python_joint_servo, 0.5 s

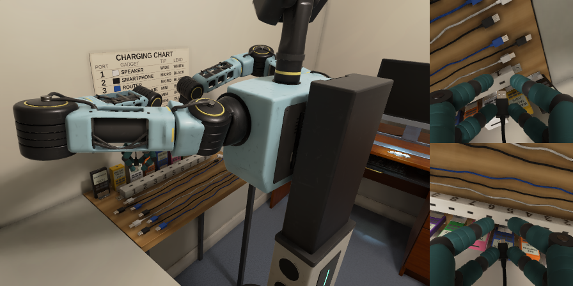R joints 107 5 -106 99 90 -77 -16, 423 50 161, 24 -5 -97, -31 94 -12, 13, tips 19 -15 131, 19 14 131, -19 14 130, -19 -10 129. L joints 108 74 -111 138 77 -83 -43, 381 254 157, 22 8 -97, 29 95 15, 17, tips 19 17 131, 19 -16 131, -19 -12 130, -19 15 131. Torso joints 692. Base. Camera -322 557 579, 68 -60 -42, -65 -76 5
right.servo_j([1.866, 0.095, -1.846, 1.730, 1.579, -1.342, -0.285])
right.gripper.move(0.013)
right.move_thumb(0.019, -0.015, 0.131)
right.move_index(0.019, 0.014, 0.131)
right.move_middle(-0.019, 0.014, 0.130)
right.move_ring(-0.019, -0.010, 0.129)
left.servo_j([1.891, 1.292, -1.933, 2.417, 1.346, -1.447, -0.745])
left.gripper.move(0.017)
left.move_thumb(0.019, 0.017, 0.131)
left.move_index(0.019, -0.016, 0.131)
left.move_middle(-0.019, -0.012, 0.130)
left.move_ring(-0.019, 0.015, 0.131)
torso.move(0.692)
base.move(0.000, 0.000, 0.000)

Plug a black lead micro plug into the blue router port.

right.servo_j([1.784, 0.079, -1.915, 1.559, 1.374, -1.129, -0.142])
right.move_thumb(0.019, -0.014, 0.131)
right.move_middle(-0.024, 0.004, 0.126)
right.move_ring(-0.017, -0.001, 0.125)
left.servo_j([1.869, 1.276, -1.895, 2.413, 1.237, -1.376, -0.376])
left.move_thumb(0.019, 0.016, 0.131)
left.move_middle(-0.019, 0.000, 0.125)
left.move_ring(-0.019, 0.002, 0.126)
